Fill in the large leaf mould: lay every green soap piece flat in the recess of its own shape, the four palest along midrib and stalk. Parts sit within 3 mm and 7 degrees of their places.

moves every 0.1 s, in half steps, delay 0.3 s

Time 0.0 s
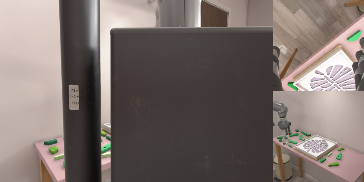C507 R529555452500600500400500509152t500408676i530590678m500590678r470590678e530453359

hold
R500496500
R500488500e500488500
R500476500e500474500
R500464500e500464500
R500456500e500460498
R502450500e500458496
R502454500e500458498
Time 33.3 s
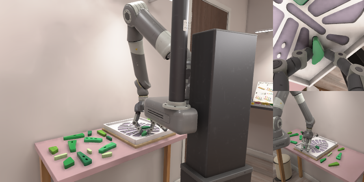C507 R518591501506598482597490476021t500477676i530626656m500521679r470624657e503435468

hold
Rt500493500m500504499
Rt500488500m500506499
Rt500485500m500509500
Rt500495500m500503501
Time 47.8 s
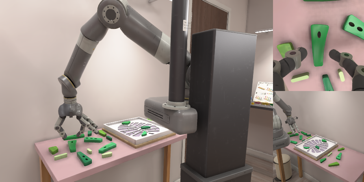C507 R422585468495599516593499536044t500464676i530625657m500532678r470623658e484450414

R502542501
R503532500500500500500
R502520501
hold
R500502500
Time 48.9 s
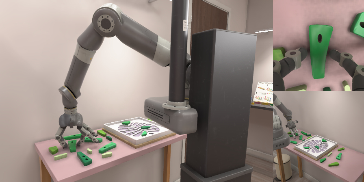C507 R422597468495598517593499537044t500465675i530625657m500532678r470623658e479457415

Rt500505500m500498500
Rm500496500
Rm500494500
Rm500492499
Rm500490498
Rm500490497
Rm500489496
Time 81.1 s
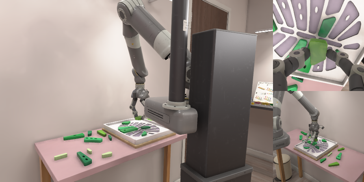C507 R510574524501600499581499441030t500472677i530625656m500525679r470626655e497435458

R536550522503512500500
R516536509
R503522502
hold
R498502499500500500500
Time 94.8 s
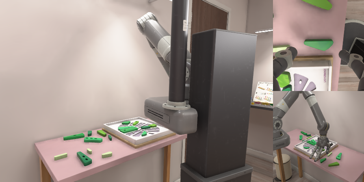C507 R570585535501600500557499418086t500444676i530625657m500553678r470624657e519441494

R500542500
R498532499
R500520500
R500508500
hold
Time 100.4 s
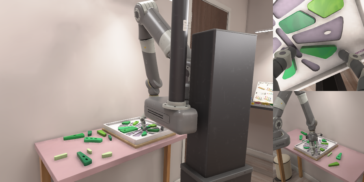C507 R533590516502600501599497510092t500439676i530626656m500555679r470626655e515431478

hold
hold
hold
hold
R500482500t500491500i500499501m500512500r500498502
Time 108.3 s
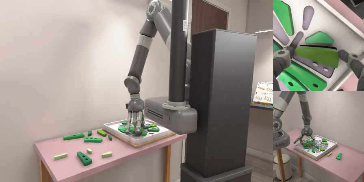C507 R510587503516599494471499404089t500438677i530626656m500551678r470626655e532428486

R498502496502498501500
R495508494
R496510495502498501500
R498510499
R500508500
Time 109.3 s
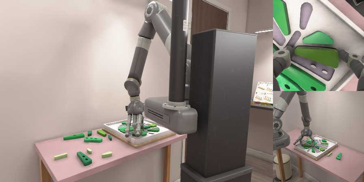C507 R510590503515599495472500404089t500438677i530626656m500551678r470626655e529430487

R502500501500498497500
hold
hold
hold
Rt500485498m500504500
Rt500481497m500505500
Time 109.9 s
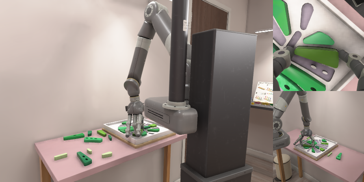C507 R510590503516599495473500404089t500438677i530626656m500551678r470626655e529430487

Rt500477495m500507500
Rt500494499m500503500
Rt500507501m500500499
Rt500515502m500498500
hold
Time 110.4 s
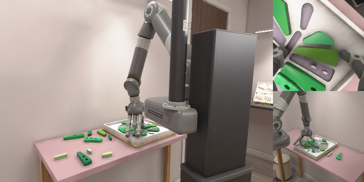C507 R510590503516599495473500404111t500422675i530626656m500556678r470626655e529430487

Rt500507500
Rt500501500
hold
hold
hold
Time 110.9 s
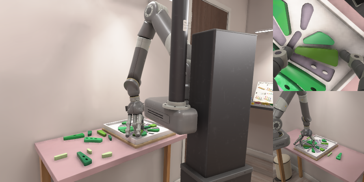C507 R510590503516599495473500404097t500434676i530626656m500554678r470626655e529430487

R501482498t500507500i500499501m500496500r500498502
R498460499t500515500
R487446501m500495500
R470444503500498503500t500511500m500495500
R441466509500496503500t500507500m500495500
R418490514499494504500t500503500m500495500
R399502515501492506500t500504500
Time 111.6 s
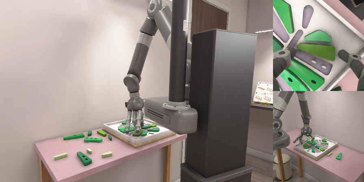C507 R509584503516599496473500404087t500441676i530625656m500551678r470625657e533425482

R393500518502492507500t500502499i500499501m500497499
R389500516501492508500t500507499i500497503m500489498r500496504
R389500516501490508500t500502500i500499500m500497500r500500501
R390500518501490508500t500501500m500502500r500501499
R391500517501492508500i500502498m500506501
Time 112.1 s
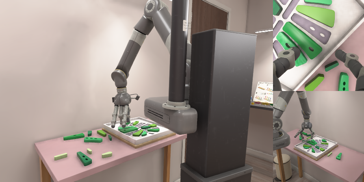C507 R489578506512599497478500403072t500450676i530625657m500545678r470624657e527428483

R391500517501492508500
R393502518501492508500r500503497
R398518514500492507500
R409532513500492507500
R435532511
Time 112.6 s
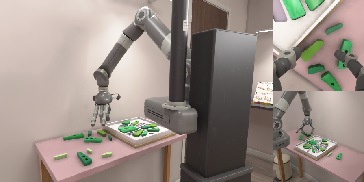C507 R455578511505600499487499401068t500453676i530625656m500544678r470622659e516438488

R461522506502498504500
R483510503502498504500
hold
hold
hold
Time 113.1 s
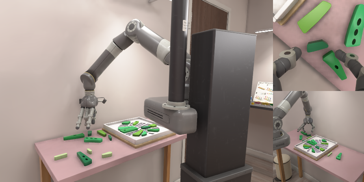C507 R434584514502600498492498400068t500453676i530625656m500545678r470622659e504451492

R500522500
R500542500
R500548500
R500542500502498501500
R502532501
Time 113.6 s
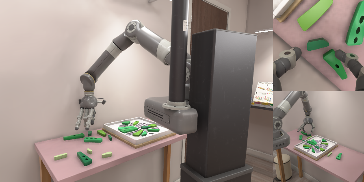C507 R433587514500600499492499400068t500453676i530625656m500545678r470622659e503452492

R502520501
hold
R500502500
hold
hold
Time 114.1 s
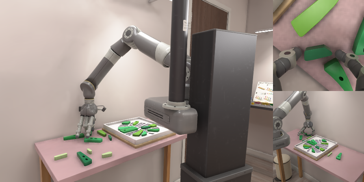C507 R433597514500600499493499400068t500453676i530625656m500545678r470622659e500458494

Rt500506500i500501499m500492500r500505495
hold
Rt500506500
Rr500505495
Rm500498500r500505495
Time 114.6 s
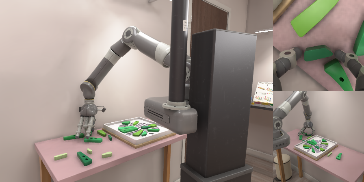C507 R433597515500600500493499400067t500453676i530625656m500544678r470622659e500459494

Rt500503500m500497500
Rt500505500m500495500r500505495
Rm500494499
Rt500506499m500493498
Rm500492498
Rm500491498
hold
R500498500
R500488500
R502474501
R503450500500504500500e513466485
R506430499500510500500e520454480
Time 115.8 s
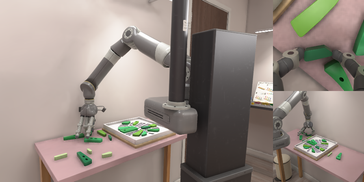C507 R433597515500600499493499400054t500460676i530626656m500537678r470625657e500459494

R514416498500526500500e529442474
R526414499498546499500e534438470
R537440500498568499500e528446469
R547474500498584499500e520458470
R551494498498590499500
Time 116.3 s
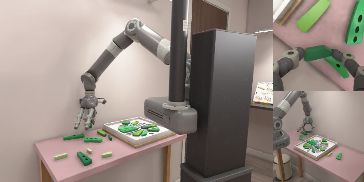C507 R434582514499600500483500401054t500460676i530626655m500537678r470625657e505448490

R551498498498592499500
R551498498500590500500
R551500498501590498500
R551500498500592497500
R551500498500592500500
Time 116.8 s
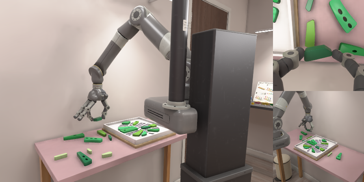C507 R445574514499600499424499435054t500460676i530626655m500537678r470625657e511436481

R550500499500590500500
R549498501500590500500
R540498510500592500500
R534500518498592499500
R531500522500590497500
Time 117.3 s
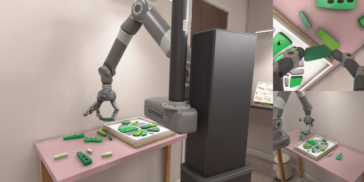C507 R461574514499600501404499527054t500460676i530626655m500537678r470625657e513430473

R529500524501590498500e483502480
R524500528501592498500e480506483
R522500534500592500500e480510490
R520502537502592501500
R520500534503590500500
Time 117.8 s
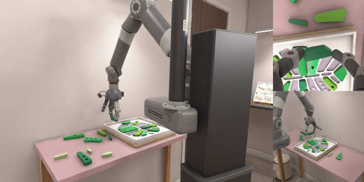C507 R471574519500600501461499592054t500460676i530626655m500537678r470625657e511429468

R520498534501590498500
R521500535500592500500
R520502537502592501500
R521500535503590500500
R521498533501590498500
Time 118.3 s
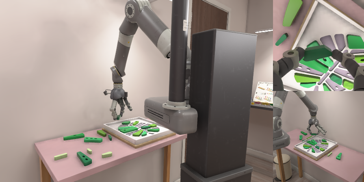C507 R476574527501600501539498592054t500460676i530626655m500537678r470625657e505433466

R520502534500590500500
R520522534500584500500
R518542530500576500500
R512550521503556500500
R508550513503532500500
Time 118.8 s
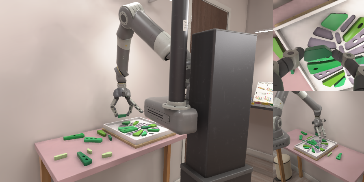C507 R481574537502600500596498527054t500460676i530626655m500537678r470625657e497439466

R504538505502514501500
R503522502500504500500
R502508501
hold
hold
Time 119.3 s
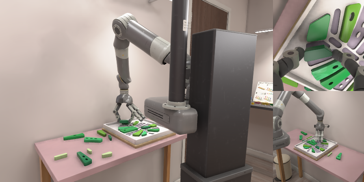C507 R485586543502600499596498473054t500460676i530626655m500537678r470625657e490450471

hold
R500506497500502503500
R500510497
R500510500
R498510499
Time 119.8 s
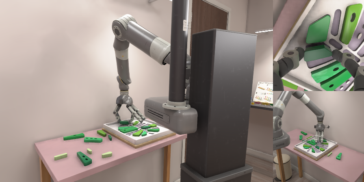C507 R485587543502600499596498473054t500460676i530626655m500537678r470625657e489451471

R498510499
R500506500
hold
R502500501
hold
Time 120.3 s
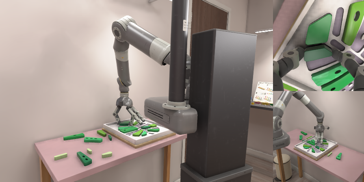C507 R485590542501600499596499472054t500460676i530626655m500537678r470625657e489452472

hold
Rt500495500m500505500
Rt500491500m500509500
Rt500488500m500512500
Rt500494500m500506500r500503497
Rt500501500m500499500
Rt500504500m500496500
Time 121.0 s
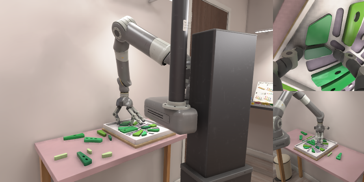C507 R485590543501600500596499472064t500455676i530626655m500543678r470625657e489452472

Rt500505500m500496500
Rr500502498
hold
hold
hold
R500480500t500492500i500499501m500508500r500499500
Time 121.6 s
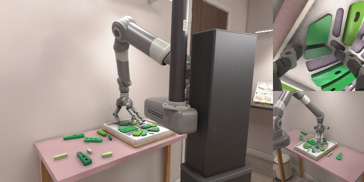C507 R485590543501600500596499472065t500455676i530626655m500543678r470626656e489452472

R498462499500502500500t500483500m500517500
R488456489501508498500t500483500m500517500r500501499
R475464477502516497500i500499501r500505496
R450478461507528498500r500505496
R430494444509542494500r500502498
R417500431510552493500
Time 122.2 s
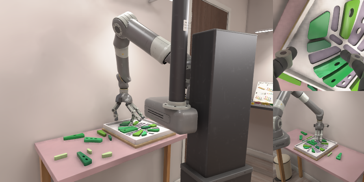C507 R483583541501600500595499468093t500441676i530625656m500558678r470621660e490448469

R409502428512554491500
R413510429510552490500r500502498
R422516438509546492500
R443520456506534495500
R466518472502520497500
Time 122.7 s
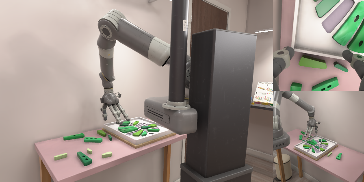C507 R462581524509599507571499430099t500438676i530625657m500561678r470622659e479454444

R485510489501510498500
R497504498500502500500
hold
R502500501
hold
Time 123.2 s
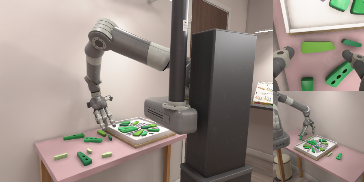C507 R451585516515598509553499415099t500438676i530625657m500561678r470622659e472467430

hold
R500520500
R500540500
R502548501
R502542501
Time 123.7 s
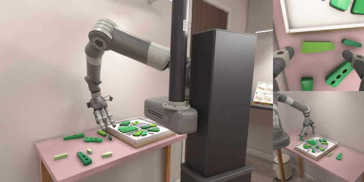C507 R451585516515598508553499415099t500438676i530625657m500561678r470622659e472467430

R503530500
R500518500
R500508500
R500502500
hold
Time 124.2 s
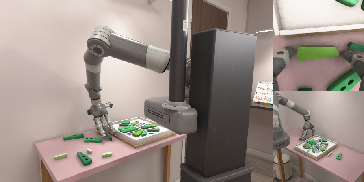C507 R451596516515598508553499415099t500438676i530625657m500561678r470622659e469474432

hold
Rt500506500i500502498m500492500r500505495
R500500500
Rt500505500r500505495
Rr500505495
Rt500502500m500498500
Rt500504499m500497500
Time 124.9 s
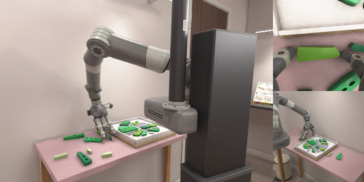C507 R451597516515599508553499416091t500441676i530626656m500556678r470623659e469474433

Rt500505498m500495499
Rt500505498m500494499
Rm500493499
Rt500504500
Rt500503502m500492500
Rt500503503
R500498500
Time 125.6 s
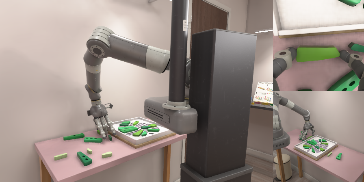C507 R451597516515599508553499416086t500444675i530627655m500553678r470624657e469474433

R500488500
R500474500
R504450501500498500500
R512432507500490500500
R534430518500472500500
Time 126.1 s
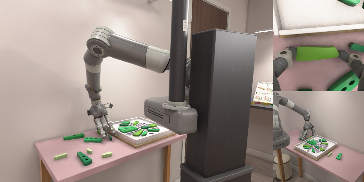C507 R451596516515599508553499416086t500443677i530627655m500552678r470624657e469474432

R558438530498452499500
R579462541498434499500
R594488547498422499500
R599502548500418500500
R593504546500422500500
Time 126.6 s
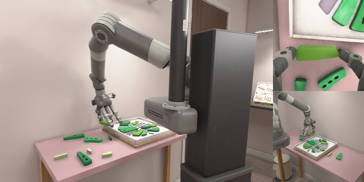C507 R458580519513599511570499429086t500443677i530627655m500552678r470624657e476458433

R576514538501436498500
R553534526501456498500
R529540514500476500500
R511530505500490500500
R504516501
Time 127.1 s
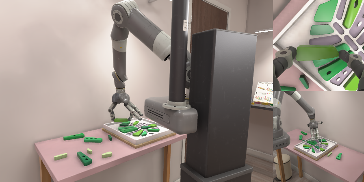C507 R483580532502599517600499493086t500443677i530627655m500552678r470624657e492439455

hold
hold
hold
R501504498500500503500
R501510498499500504500
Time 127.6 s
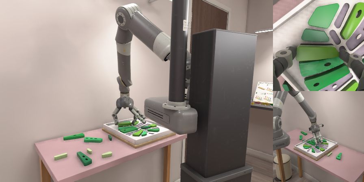C507 R487587534501599517600498505086t500443677i530627655m500552678r470624657e495440463

R501512498499500504500
R502510501
R501508498
R500506500
hold
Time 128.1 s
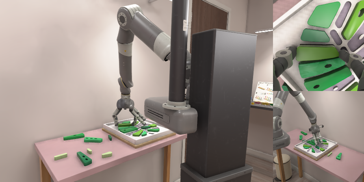C507 R487589533498599517600501505086t500443677i530627655m500552678r470624657e496440466

hold
Rt500501497m500501500
Rt500501496m500501501
Rt500501495
Rt500498496m500503500
Rt500490499m500504500
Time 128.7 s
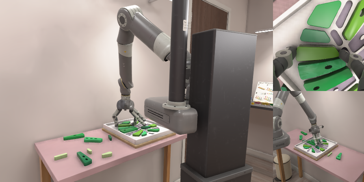C507 R487590534498599517600501505086t500443677i530627655m500552678r470624657e496440467

Rt500486501m500505500
Rt500492502m500505499
Rt500500502m500501499
Rt500506502m500499500
hold
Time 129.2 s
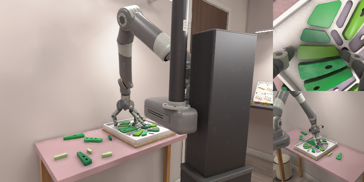C507 R487590534498599517600501505097t500436673i530627655m500557678r470624657e496440467

Rt500504501
Rm500499500
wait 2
Rt500501500
hold
Ri500498502m500502500r500500499
R500488500t500492500m500511500r500502498
R500468500t500487500m500516500
R497448490500494500500m500513500
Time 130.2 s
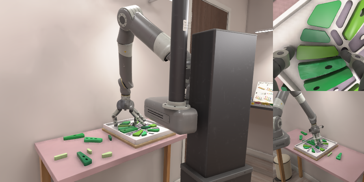C507 R487590534498599517600501505095t500438676i530627655m500557678r470624657e496440467

R492434477500484500500t500492500r500503497
R481446451501464498500
R469476420500444497500
R459496400498430499500
R453502388500422500500
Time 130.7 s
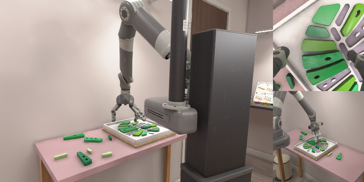C507 R486582532497599517600501509120t500428676i530625657m500571678r470623658e500434460

R452502383500418500500
R452500383500416500500
R451500384498416499500
R452500383498416499500
R450500382497418500500
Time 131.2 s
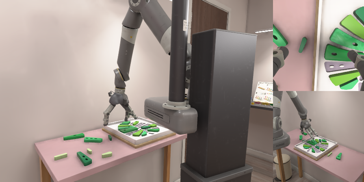C507 R476577507489598513576500565123t500426676i530625657m500572678r470622659e511424453

R449500383497418500500
R450500386499418502500
R449502383499418502500
R451516387497420500500
R455538395498426499500
